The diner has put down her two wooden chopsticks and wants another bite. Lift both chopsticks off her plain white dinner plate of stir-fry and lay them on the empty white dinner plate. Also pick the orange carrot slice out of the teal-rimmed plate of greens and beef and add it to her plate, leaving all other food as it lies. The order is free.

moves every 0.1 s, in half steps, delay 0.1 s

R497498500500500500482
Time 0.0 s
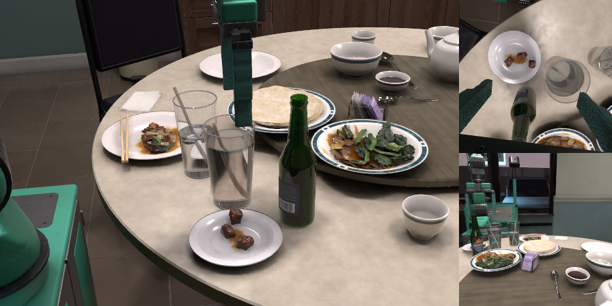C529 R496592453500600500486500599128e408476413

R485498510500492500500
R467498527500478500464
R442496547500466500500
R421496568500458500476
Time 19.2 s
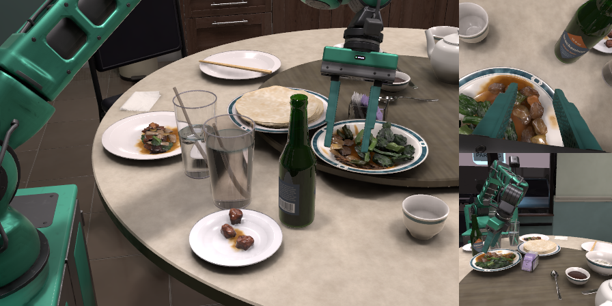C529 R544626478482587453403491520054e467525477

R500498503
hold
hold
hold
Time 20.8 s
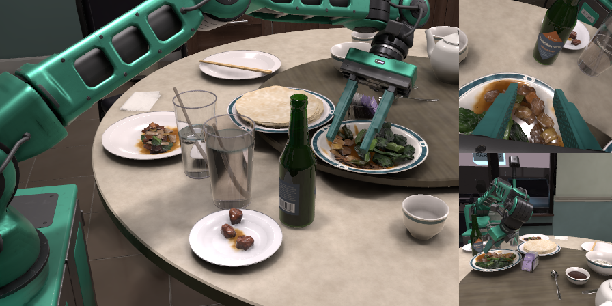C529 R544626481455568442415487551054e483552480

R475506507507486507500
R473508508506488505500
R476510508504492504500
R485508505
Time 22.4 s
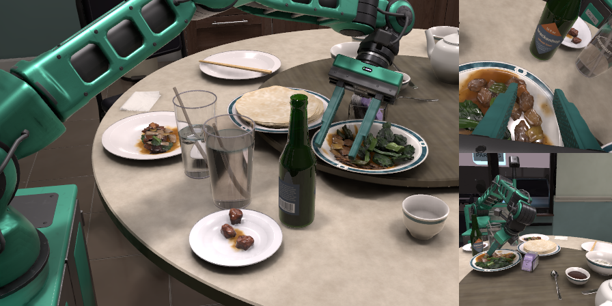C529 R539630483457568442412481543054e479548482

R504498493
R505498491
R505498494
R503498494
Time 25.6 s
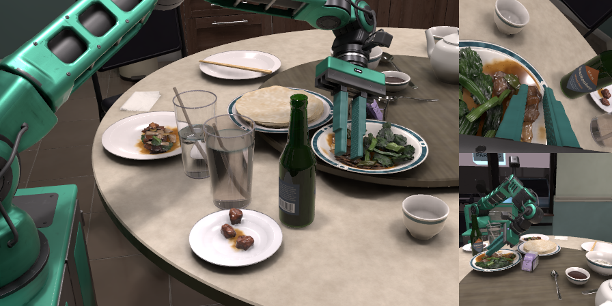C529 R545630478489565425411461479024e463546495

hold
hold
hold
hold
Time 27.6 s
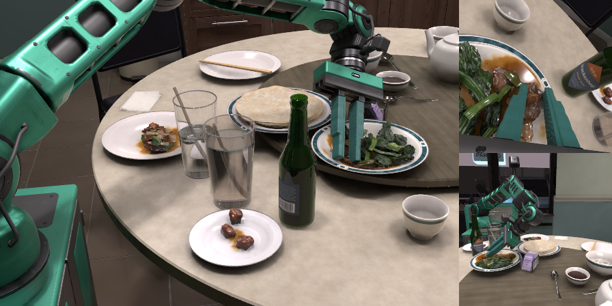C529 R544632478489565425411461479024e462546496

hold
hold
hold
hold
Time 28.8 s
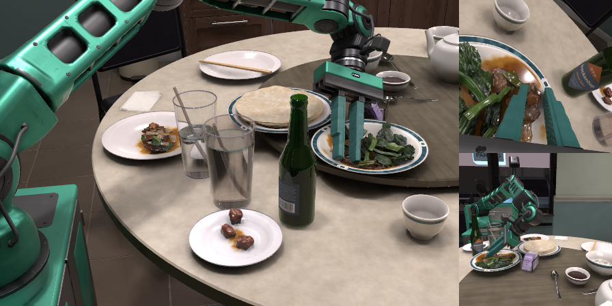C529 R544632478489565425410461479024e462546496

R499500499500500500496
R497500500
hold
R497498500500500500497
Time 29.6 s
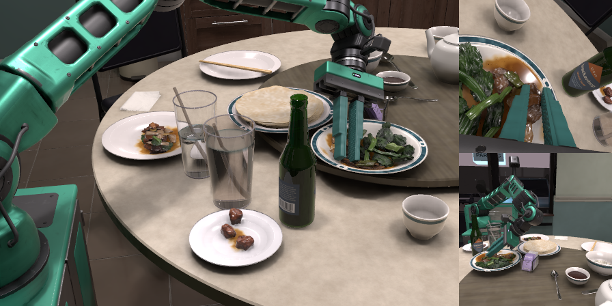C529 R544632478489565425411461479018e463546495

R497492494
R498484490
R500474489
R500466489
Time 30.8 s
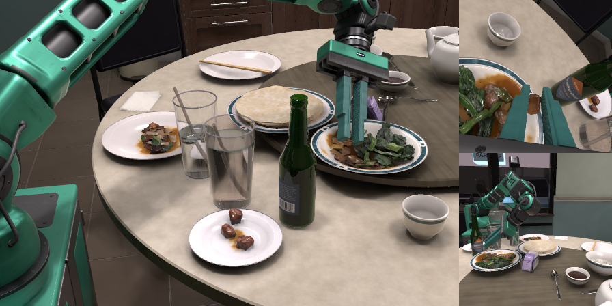C529 R545621475489565425411461479018e461541493

R469492534501508496500
R448490556500516494500
R435486573500522492500
R424484585502528489500
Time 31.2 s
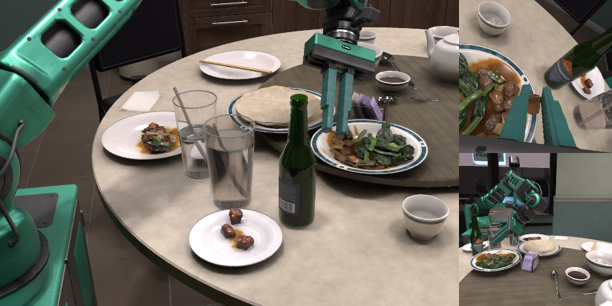C529 R537620485485566426408464487018e460539493

R418484588504532487500
R417486587504536487500
R413488585504538487500
R405490579502540486500e505516507
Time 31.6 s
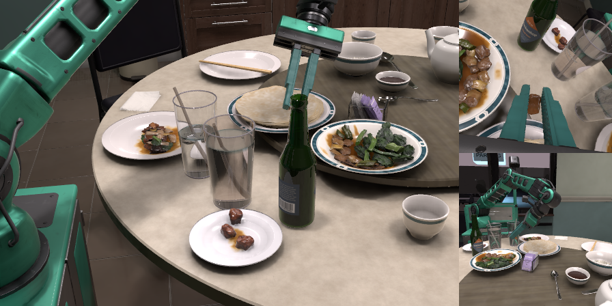C529 R520616504474569433404474510018e457536493

R398492572502542486500e496506507
R393494562504544484500
R387496551504544484500
R384500537504542484500
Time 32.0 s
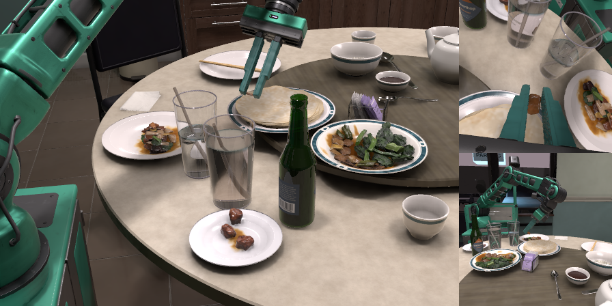C529 R498615520463574444409484539018e452530492

R385504524505540486500
R400504511504534487500
R414504502504530490500e531480461
R419506499503526491500
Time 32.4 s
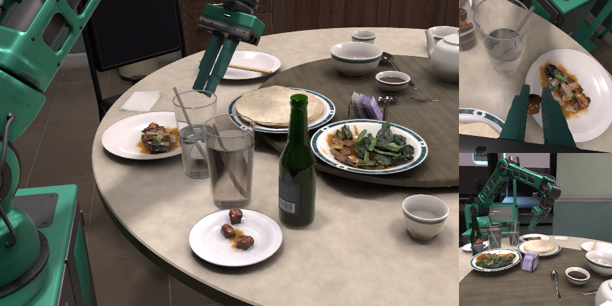C529 R475616524458580457422493562018e449517483

R425506496501522493500
R429506494501520496500
R429506491501520496500e577510440
R420514492503518494500e574510435
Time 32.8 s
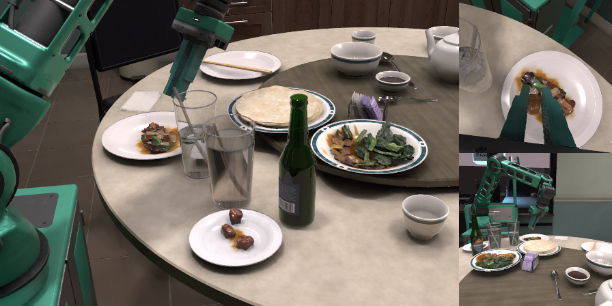C529 R460618523456583465434496575018e460514471

R406524492503520494500e568516438
R406538489503518494500e566530455
R417560489503512497500e563548482
R439572490e555558502
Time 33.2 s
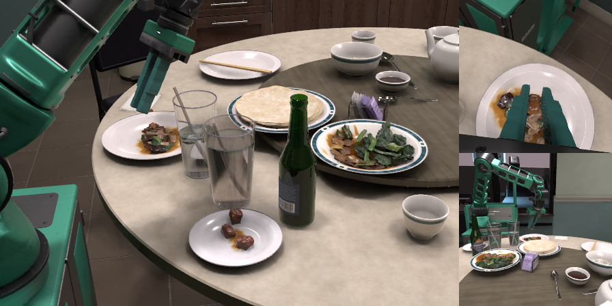C529 R442625521457586472444499583018e473515457

R464564491
R480544495
R491522497
hold
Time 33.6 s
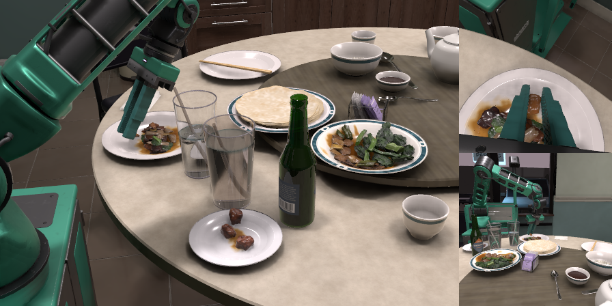C529 R435637519456586472445499583018e481524458

hold
hold
hold
R500514503
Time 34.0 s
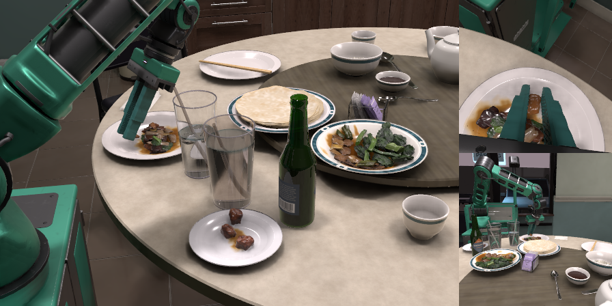C529 R435637519456586473445498583018e481524458

R502526504
R502524504
R500516503
hold
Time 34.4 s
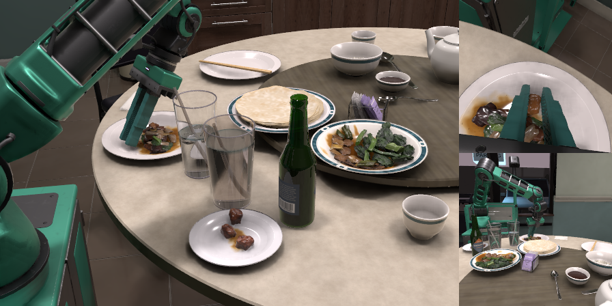C529 R436642520456586473445498583018e482527460

R499502499
hold
hold
R497500500
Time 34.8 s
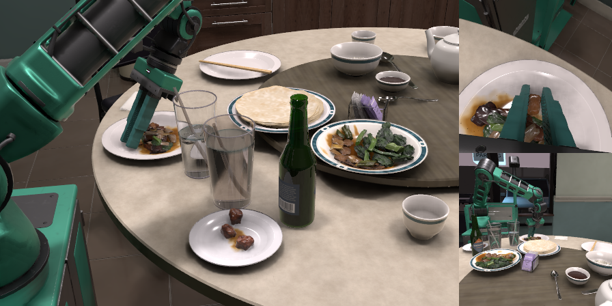C529 R436643520456586473445498583018e482528461

hold
hold
hold
R497498500500500500508
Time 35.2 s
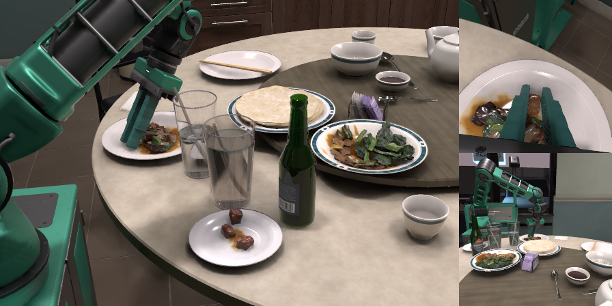C529 R436643520456586473445498583018e482528461

hold
hold
hold
hold
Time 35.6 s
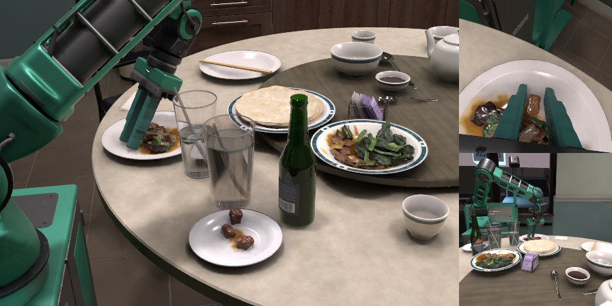C529 R436643520456586473445498583026e482528461

hold
R499492499
R499478499
R497456500
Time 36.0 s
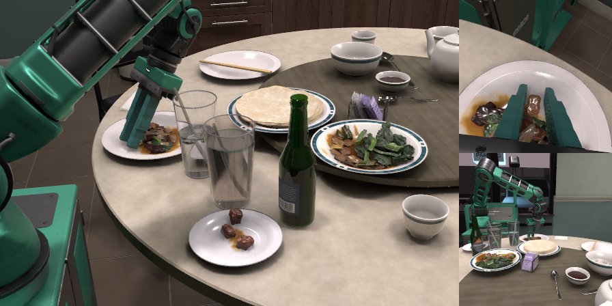C529 R436641520456586473445498583026e482527460

R497434500
R499420499
R496412499e478464480
R496418499
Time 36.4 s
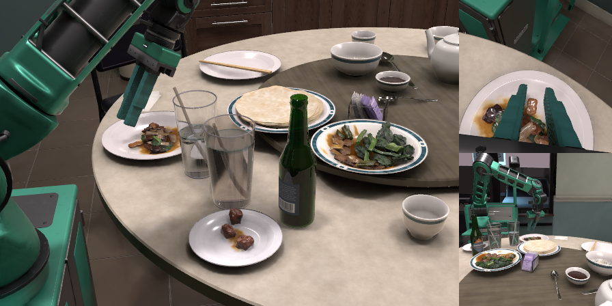C529 R436627520456586473445498583026e478519456

R497438500
R497462500
hold
hold
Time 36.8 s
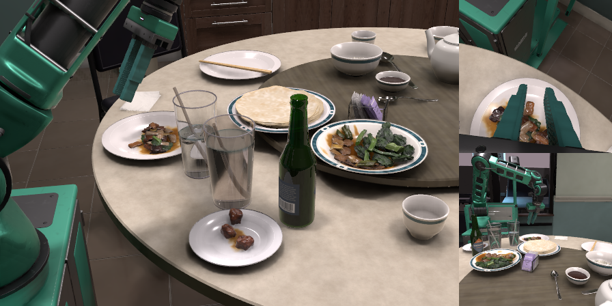C529 R436615520456586473445498583026e473512453

R497500497
hold
hold
hold
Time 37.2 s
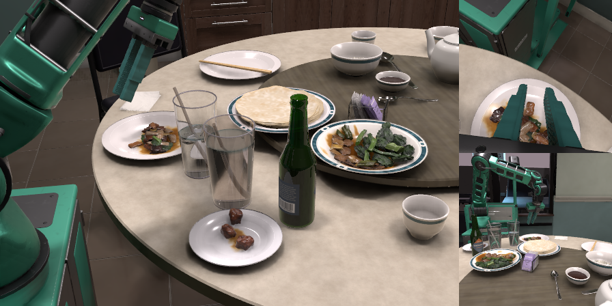C529 R436615520456586473445498583026e472512453

hold
hold
hold
hold
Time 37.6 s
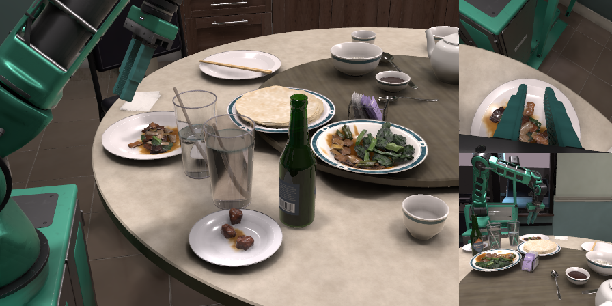C529 R436615520456586473445498583026e472512453

hold
hold
hold
hold
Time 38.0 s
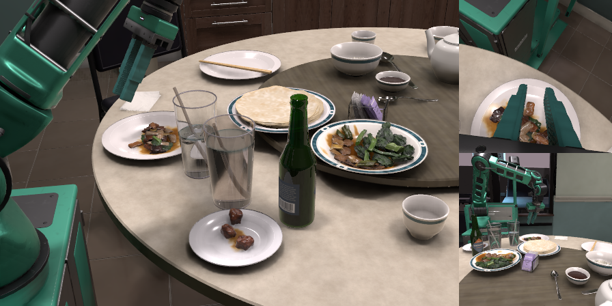C529 R436615520456586473445498583026e472512453

hold
hold
hold
hold
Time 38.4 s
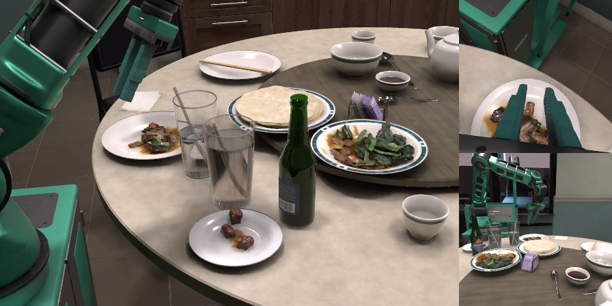C529 R436615520456586473445498583026e472512453

done
